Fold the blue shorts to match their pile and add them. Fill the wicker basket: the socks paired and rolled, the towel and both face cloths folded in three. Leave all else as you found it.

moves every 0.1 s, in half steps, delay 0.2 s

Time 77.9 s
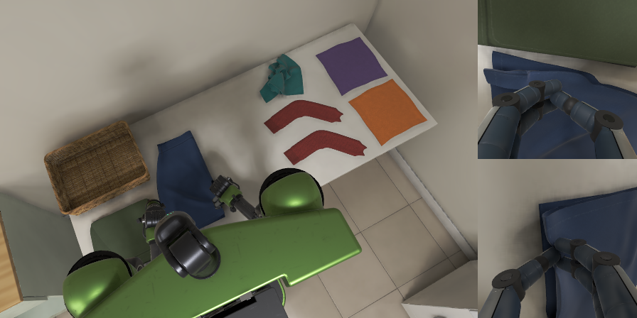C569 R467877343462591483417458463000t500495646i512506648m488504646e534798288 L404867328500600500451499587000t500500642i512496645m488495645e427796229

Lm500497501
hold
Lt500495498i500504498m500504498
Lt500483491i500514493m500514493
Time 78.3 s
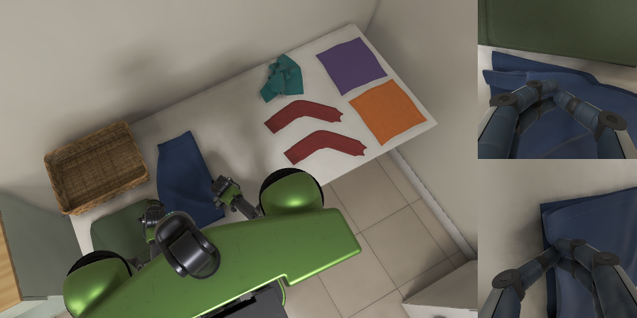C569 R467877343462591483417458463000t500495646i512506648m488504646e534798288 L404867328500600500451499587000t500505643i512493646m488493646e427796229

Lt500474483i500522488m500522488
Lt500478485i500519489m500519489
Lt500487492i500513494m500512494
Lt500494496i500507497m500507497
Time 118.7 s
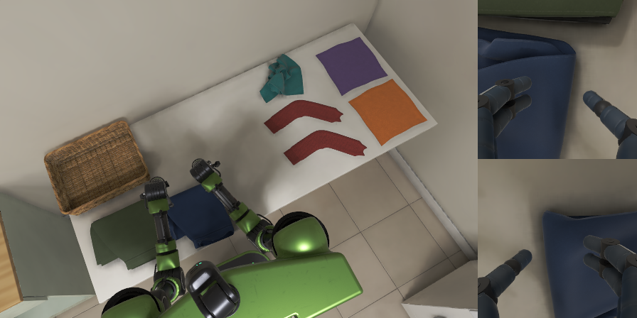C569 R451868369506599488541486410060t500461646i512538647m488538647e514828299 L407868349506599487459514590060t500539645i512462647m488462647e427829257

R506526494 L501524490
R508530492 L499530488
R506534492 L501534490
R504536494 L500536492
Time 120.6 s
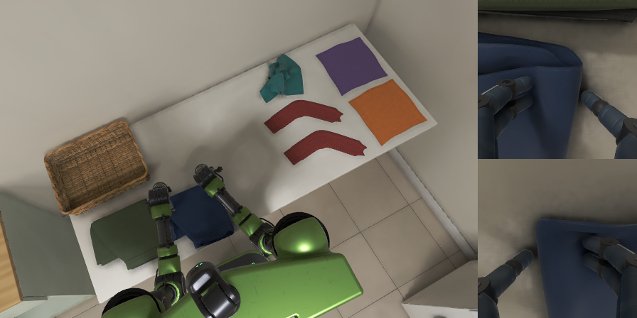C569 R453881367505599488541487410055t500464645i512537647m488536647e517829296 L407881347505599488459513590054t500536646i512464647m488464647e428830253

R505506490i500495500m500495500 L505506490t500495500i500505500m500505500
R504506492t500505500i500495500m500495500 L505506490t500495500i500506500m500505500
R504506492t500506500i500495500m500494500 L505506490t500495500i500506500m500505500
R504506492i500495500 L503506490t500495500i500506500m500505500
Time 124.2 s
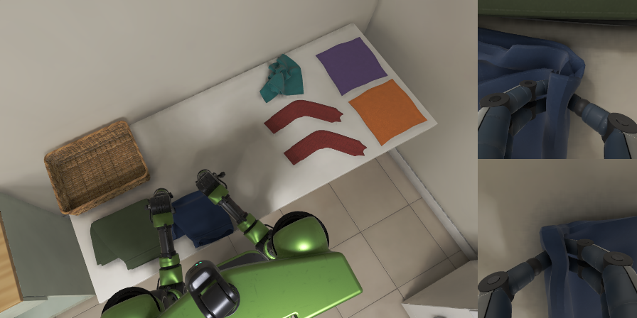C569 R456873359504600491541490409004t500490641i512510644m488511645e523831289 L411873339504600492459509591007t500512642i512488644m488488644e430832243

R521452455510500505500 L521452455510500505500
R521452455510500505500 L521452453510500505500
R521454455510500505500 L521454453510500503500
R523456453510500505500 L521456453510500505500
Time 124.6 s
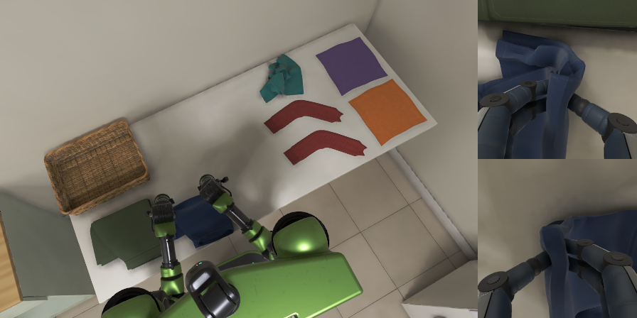C569 R460864352501600497541497409004t500490641i512510644m488511645e529832283 L414864331501600497459503591007t500512642i512489644m488488644e432832235

R523456453510500505500 L521456453510500505500
R521458455510500505500 L521458455512500505500
R518462459510500505500 L518462459510500505500
R516470467508500502500 L514470467508500504500
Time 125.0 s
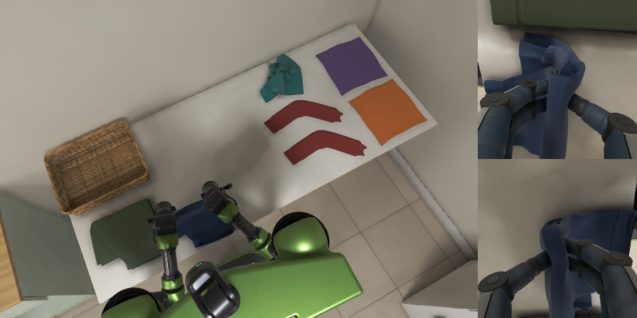C569 R463856344498600504541504409004t500490641i512510644m488511645e536832277 L418856323499600504459496591006t500512642i512489644m488489644e432832225

R511478477506500502500 L511478477506500502500
R507488486 L507488486
Rt500522488
hold
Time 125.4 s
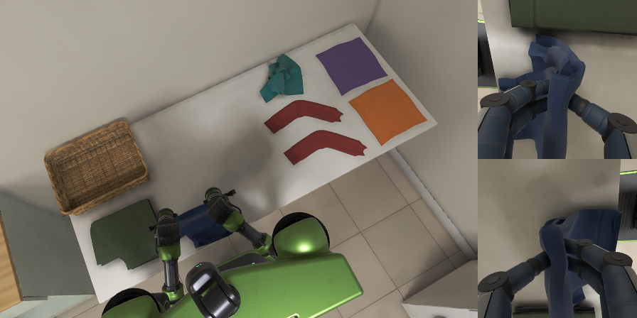C569 R466850338496600509541510409004t500490641i512510644m488511645e541831274 L420850317496599509459490591006t500512642i512489644m488489644e432830217

hold
L500498498
R502492498e500492500 L500492498e500492500
R502478498e500480500 L500480498e500480500
R500462498e500464500 L502464498e500464500
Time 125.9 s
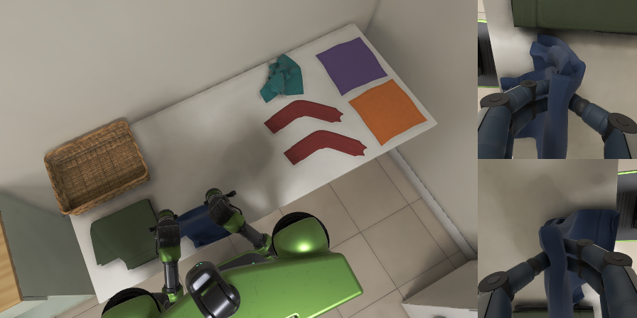C569 R466850337496599509541510409004t500490641i512510644m488511645e542831273 L421850317496599510459490591006t500512642i512489644m488489644e432830216

R500450498e500454500 L502448498e500454502
R500438498e496450502 L502436498e500450504
R502436498e496450502 L500436498t500477488e500450506
R502440498e498450502 L500442498e500450504
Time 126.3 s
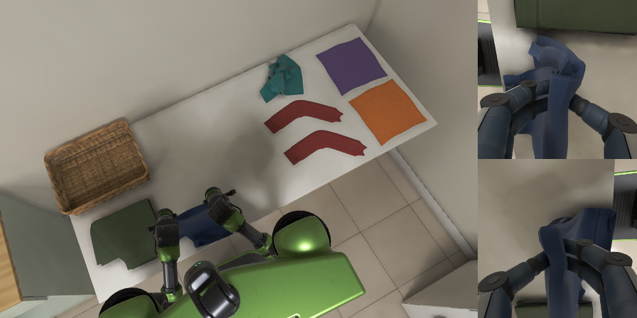C569 R466844337496599509541510409004t500489641i512510644m488511645e542826274 L421844317496599509459490591006t500512642i512489644m488489644e432825216

R502446498e500450500 L500446498e500450500
R502448498e500450500 L500448498i500518492e500450500
R500450498e500450500 L500450498e500450500
R500450498e502450500 L502450498e500450498
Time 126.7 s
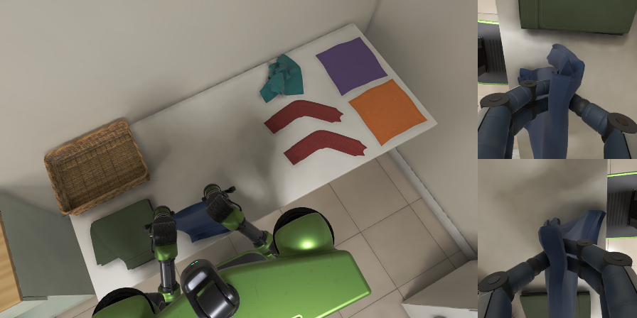C569 R466834337496599509541510409004t500489641i512510644m488511645e541817274 L421834317496599510459490591006t500512642i512489644m488489644e432816217

R502450498e502448500 L502450498e500448498
R502448498e502448500 L502448496e500448498
R502448498e502448500 L500448496e500448498
R502450498e502448498 L500450498e500448498
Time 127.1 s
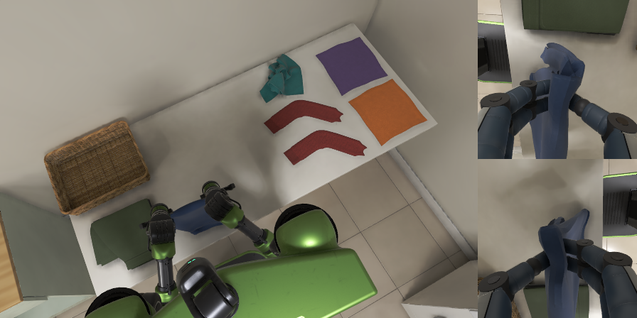C569 R466825337496599509541510409004t500489641i512510644m488511645e541808274 L421825317496599510459490591006t500512642i512489644m488489644e432807217

R502458498e506448496 L500458498e500448494
R502472498e506460496 L500472498e500460494
hold
hold
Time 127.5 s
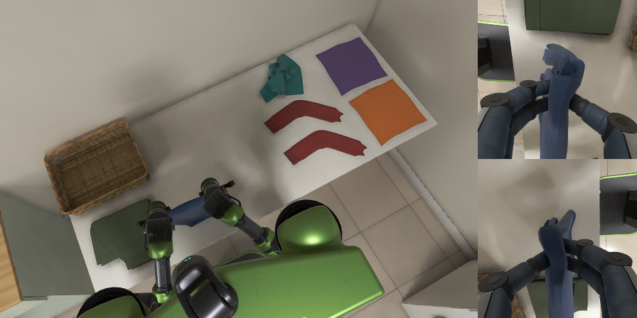C569 R466816337496599509541510409004t500489641i512510644m488511645e542799274 L421816317496599510459490591006t500512642i512489644m488489644e432798217

L502496498
hold
hold
hold
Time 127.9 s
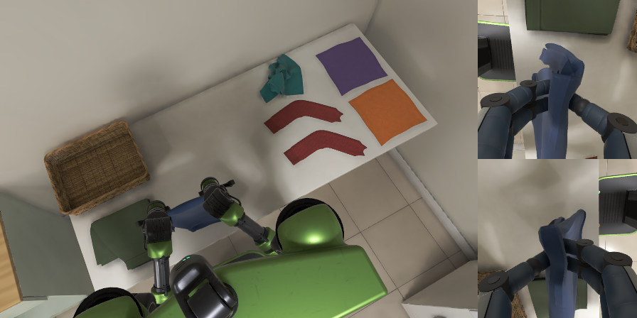C569 R466815337496599509541510409004t500489641i512510644m488511645e542796273 L421815317496599510459490591006t500512642i512489644m488489644e432795216

hold
hold
hold
hold
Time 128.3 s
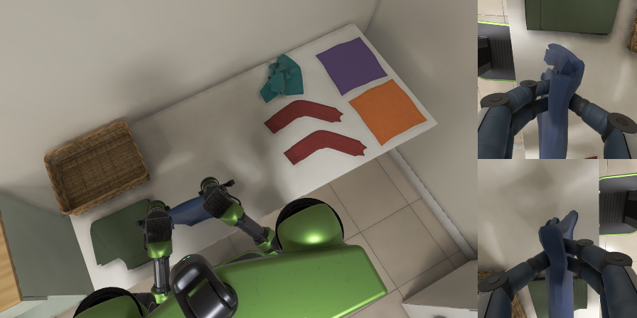C569 R466815337496599509541510409004t500489641i512510644m488511645e542796273 L421815317496599510459490591006t500512642i512489644m488489644e432795216

hold
hold
hold
hold
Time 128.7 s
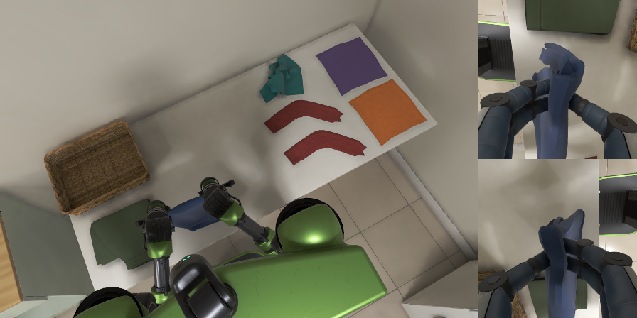C569 R466815337496599509541510409004t500489641i512510644m488511645e542796273 L421815317496599510459490591006t500512642i512489644m488489644e432795216

hold
hold
hold
hold
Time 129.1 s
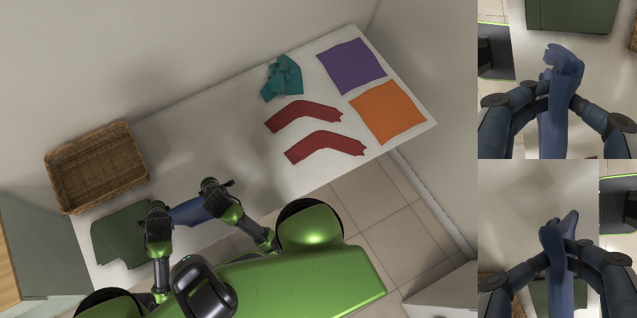C569 R466815337496599509541510409004t500489641i512510644m488511645e542796273 L421815317496599510459490591006t500512642i512489644m488489644e432795216

hold
hold
hold
hold
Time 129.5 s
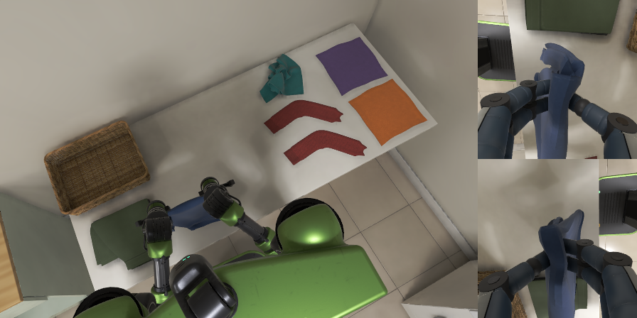C569 R466815337496599509541510409004t500489641i512510644m488511645e542796273 L421815317496599510459490591006t500512642i512489644m488489644e432795216

hold
hold
hold
hold
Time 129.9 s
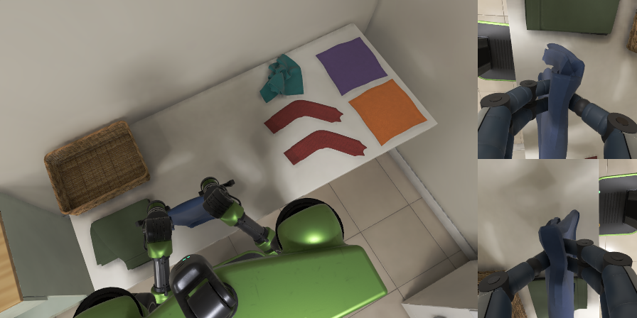C569 R466815337496599509541510409004t500489641i512510644m488511645e542796273 L421815317496599510459490591006t500512642i512489644m488489644e432795216

hold
hold
hold
hold
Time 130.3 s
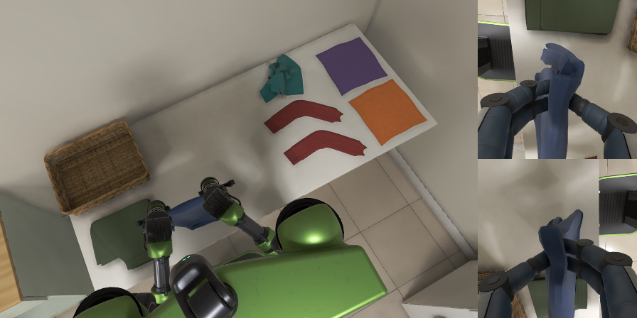C569 R466815337496599509541510409004t500489641i512510644m488511645e542796273 L421815317496599510459490591006t500512642i512489644m488489644e432795216

hold
hold
hold
hold
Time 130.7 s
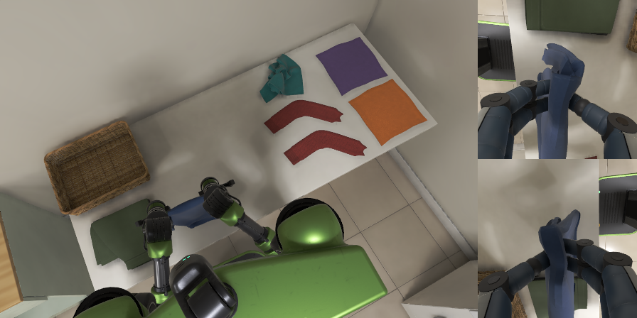C569 R466815337496599509541510409004t500489641i512510644m488511645e542796273 L421815317496599510459490591006t500512642i512489644m488489644e432795216

hold
hold
hold
hold
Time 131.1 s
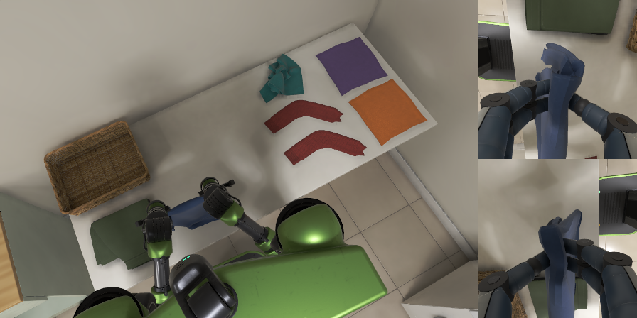C569 R466815337496599509541510409004t500489641i512510644m488511645e542796273 L421815317496599510459490591006t500512642i512489644m488489644e432795216

R500494498 L500496498
R500484498e500486500 L500484498e500486500
R500470498e500472500 L500470498e500472500
R502464498e502462498 L500464498e500462498
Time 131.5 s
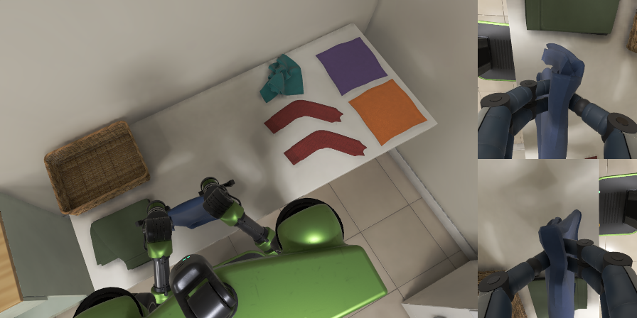C569 R466815337496599509541510409004t500489641i512510644m488511645e542796273 L421815317496599510459490591006t500512642i512489644m488489644e432795216

R502472498e502470498 L502472496e500470498
L502486496
hold
hold
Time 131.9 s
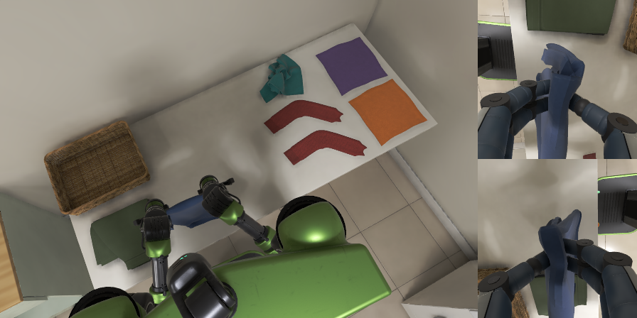C569 R466810337496599509541510409004t500489641i512510644m488511645e542791273 L421810317496599510459490591006t500512642i512489644m488489644e432790216

hold
B500501500
B500507500
B500517500
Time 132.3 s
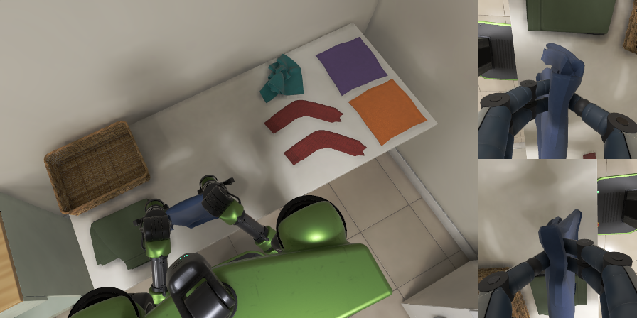C569 R466809337496599509541510409004t500489641i512510644m488511645e542791273 L421809317496599510459490591006t500512642i512489644m488489644e432790216

B500528500
B501537500
B501546499
B501553499
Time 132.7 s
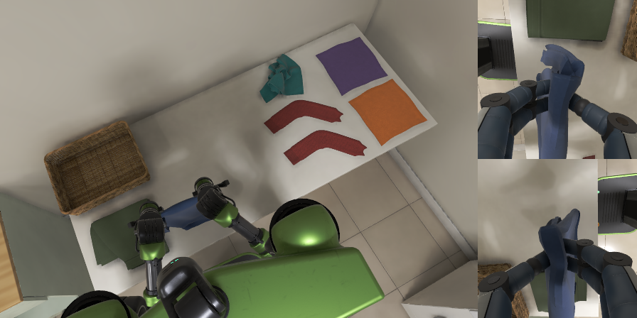C569 R460809334495599509541510409004t500489641i512510644m488511645e536791271 L414809314496599509459490591006t500512642i512489644m488489644e426790213

B501558500
B501561500
B501562499
B501561499
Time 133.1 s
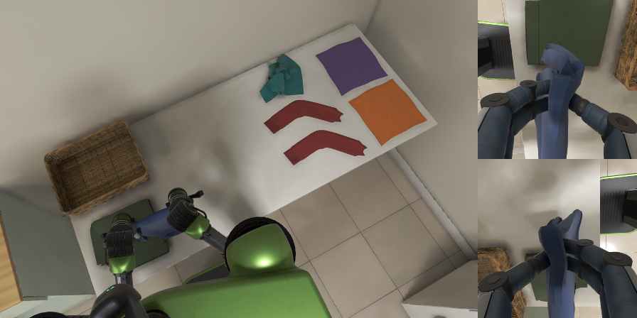C569 R437809325496599509541510409004t500489641i512510644m488511645e516791262 L391809304496599510459490591006t500512642i512489644m488489644e405790205

B500559500
B500556500
B501550499
B501542499
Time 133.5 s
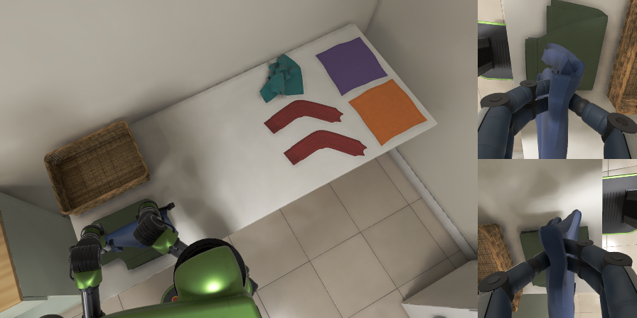C569 R413809314496599509541510409004t500489641i512510644m488511645e491791252 L367809294496599510459490591006t500512642i512489644m488489644e381790195

B500534500
B500524500
B501513500
hold
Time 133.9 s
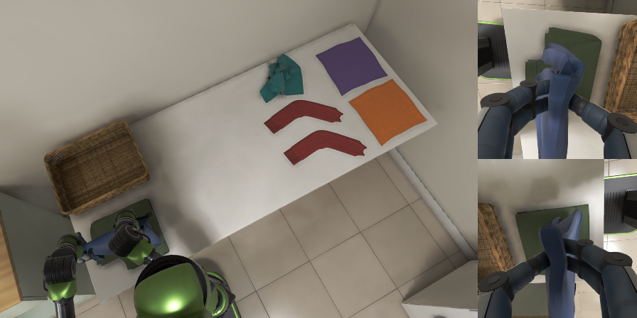C569 R396809307496599509541510409004t500489641i512510644m488511645e474791244 L351809287497599510459490591006t500512642i512489644m488489644e363790187

hold
hold
hold
hold
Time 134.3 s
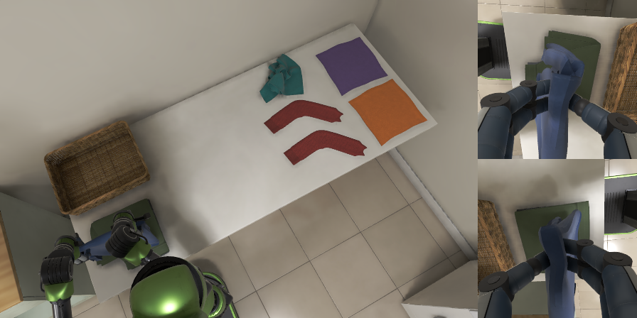C569 R396809307496599509541510409004t500489641i512510644m488511645e471791243 L350809287496599510460490591006t500512642i512489644m488489644e360790186

hold
hold
R504500492 L504500492
R509502486502500502500 L509500486502500502500
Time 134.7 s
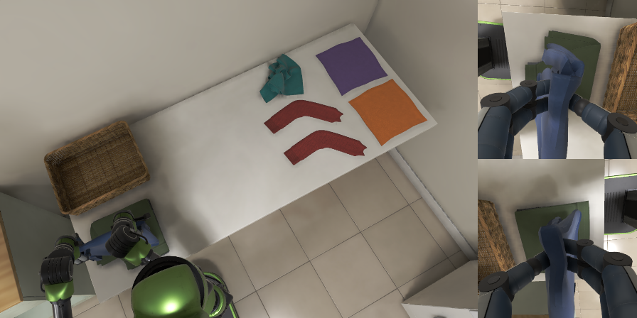C569 R395809307496599509541510409004t500489641i512510644m488511645e471791243 L350809287496599510459490591006t500512642i512489644m488489644e361790186

R511504477504500502500 L511502477504500502500
R514504469506500502500 L514504469506500502500
R514506463508500502500 L514506463508500502500
R514506463508500502500 L514508461508500502500m500520491
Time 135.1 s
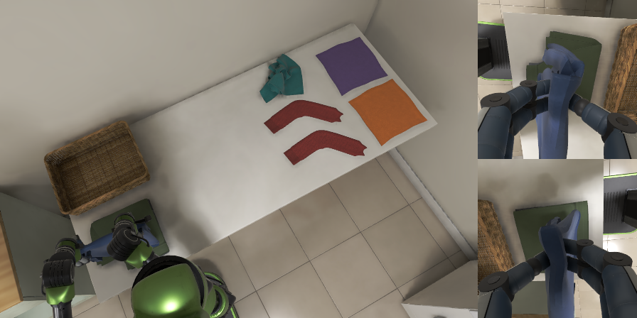C569 R396810305495599511541512409004t500489641i512510644m488511645e473790242 L351810284495599511460488591006t500512642i512489644m488489644e360789183

R514506463508500502500m500480491 L512508463508500502500
R514506465506500504500 L514508465506500502500
R514508465506500504500 L514508465506500504500i500518492
R514508467506500502500 L514506465506500504500
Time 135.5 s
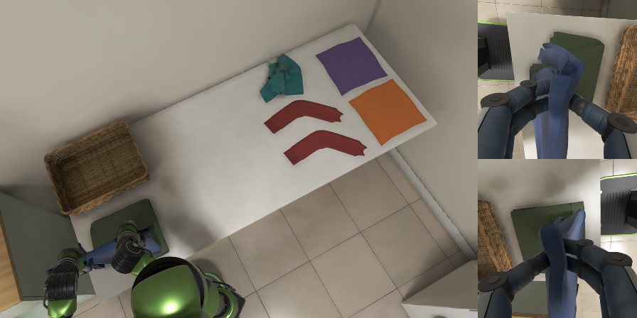C569 R398811298494599515540516410004t500489642i512510644m488510645e481789239 L353811278494599515460484590006t500512642i512489644m488489645e358786173

R512506471506500502500m500480490 L512504471506500502500
R509504478 L507504476t500476487
L505502486502500500500
R502500494502500500500
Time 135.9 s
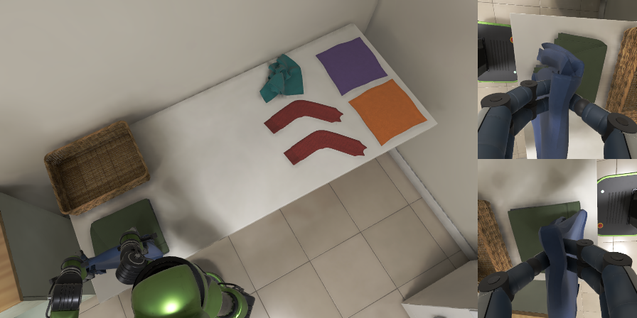C569 R401813293492598519540520411004t500489642i512510644m488510645e489787239 L355813273492598519460480590006t500513642i512489644m488489645e354782164

hold
hold
hold
hold
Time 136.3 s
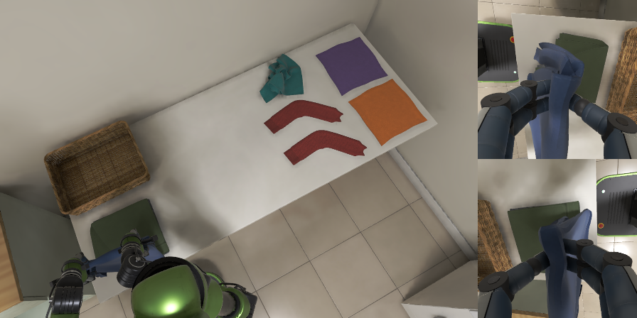C569 R401813292492598520540521411004t500489642i512510644m488510645e491786239 L356813271492598519460479589006t500513642i512489644m488489645e353781162

hold
hold
hold
hold
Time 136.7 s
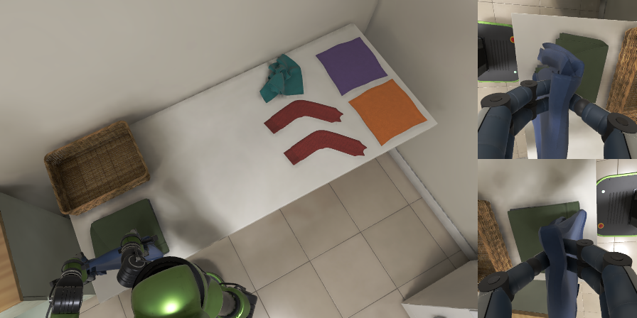C569 R401813292492598519540521411004t500489642i512510644m488510645e491786239 L356813272492598519460480589006t500512642i512489644m488489645e353781162

hold
hold
hold
hold
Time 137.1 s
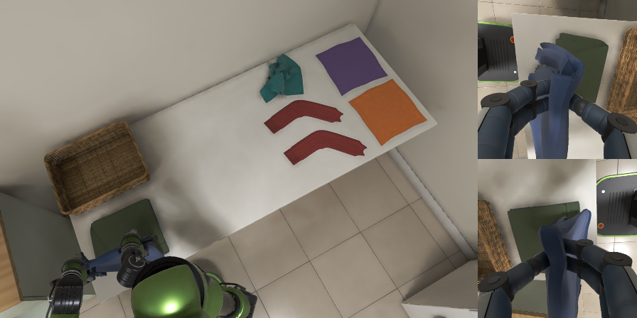C569 R401813292492598519540521411004t500489642i512510644m488510645e491786239 L356813272492598519460480589006t500512642i512489644m488489645e353781163

hold
hold
hold
hold
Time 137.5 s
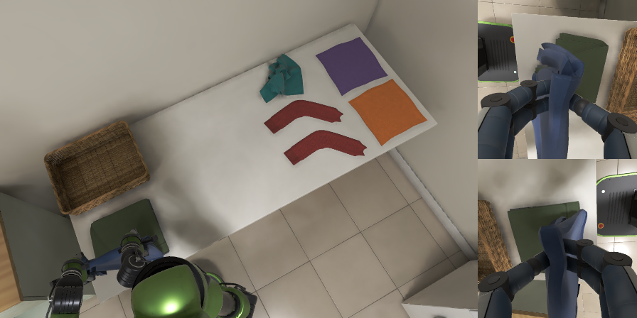C569 R401813292492598519540521411004t500489642i512510644m488510645e491786239 L356813272492598519460480589006t500512642i512489644m488489645e353781163

hold
hold
hold
hold
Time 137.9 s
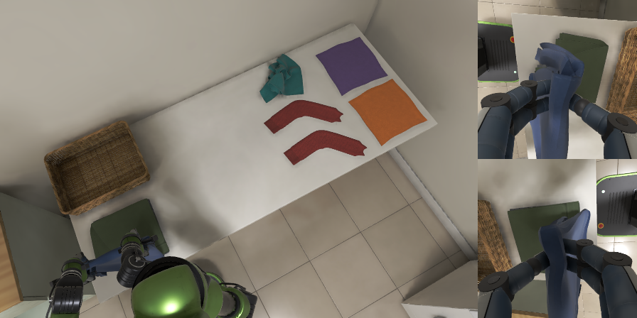C569 R401813292492598519540521411004t500489642i512510644m488510645e491786239 L356813272492598519460480589006t500512642i512489644m488489645e353781163

hold
hold
hold
hold
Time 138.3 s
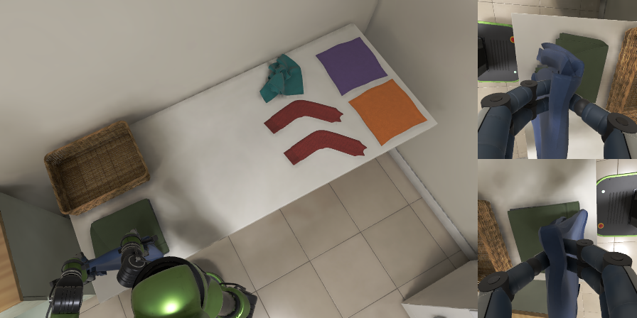C569 R401813292492598519540521411004t500489642i512510644m488510645e491786239 L356813272492598519460480589006t500512642i512489644m488489645e353781163

hold
hold
hold
R504500496498500500500 L502500494
R505500490496500500500 L505500490498500500500
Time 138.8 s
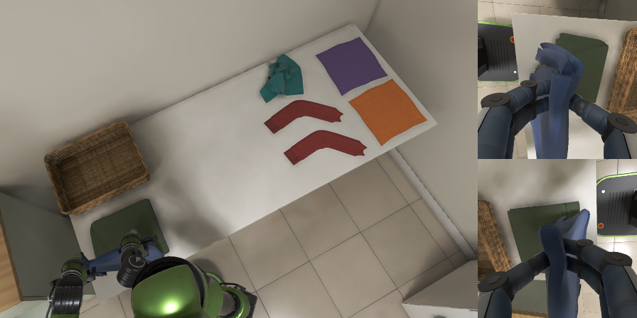C569 R401813292492598519540521411004t500489642i512510644m488510645e491786239 L356813272492598519460480589006t500513642i512489644m488489645e353781163

R507502486494500498500 L507502484494500498500
R509502482492500496500 L509504482490500495500
R511506481488500495500 L509506478488500495500
R511510479486500495500 L509510478486498495500
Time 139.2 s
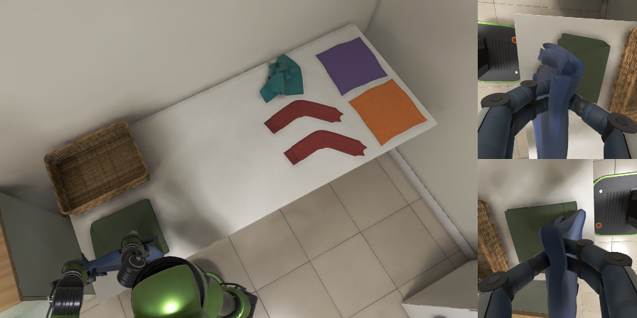C569 R402813291492598517540519410004t500489642i512510644m488510645e492786239 L356813270492598517460481590006t500513642i512489644m488489645e352781162

R509514480484500493500 L509516480484500495500
R507520484482500493500 L507522486484500493500i500518492
R505528490482500493500 L505530490484500493500
R504536494484502493500 L502536494484500493500
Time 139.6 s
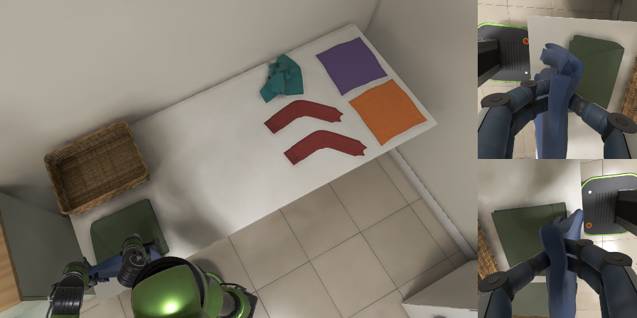C569 R403815287496599510541511409004t500489642i512510644m488510645e491786239 L358815266496599509459490591006t500512642i512489644m488489645e352781163

R502538498486500493500 L500538496484500493500m500521490
R500538500486500493500 L500536502486500493500
R498534508488500495500 L496534508488500495500
R495532514490500495500 L493532516490500495500
